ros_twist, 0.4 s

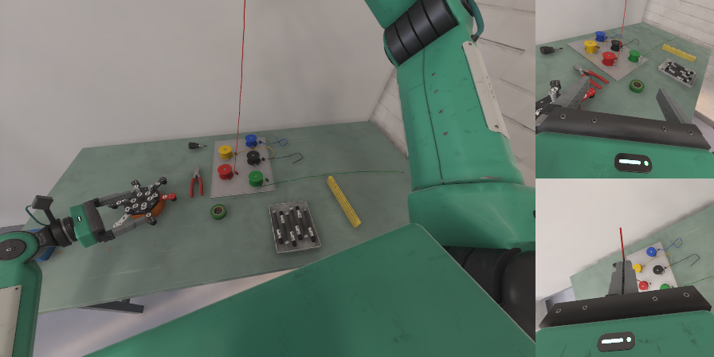R 757 -198 619, 62 4 -79, -35 -88 -33, 1. L 510 249 189, 39 -87 -30, -91 -41 1, 110. Base. Head -20 50. Camera 128 -25 641, 60 -22 -77, -34 -94 0

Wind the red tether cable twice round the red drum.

right_twist: {linear: {x: 0.001, y: -0.002, z: -0.001}, angular: {x: 0.01, y: -0.02, z: 0.00}}
right_gripper: {position: 0.000}
left_twist: {linear: {x: 0.000, y: -0.001, z: 0.000}, angular: {x: 0.00, y: 0.00, z: 0.00}}
left_gripper: {position: 0.110}
cmd_vel: {linear: {x: 0.000, y: 0.000}, angular: {z: 0.000}}
head: {pan: 0.00, tilt: 0.00}
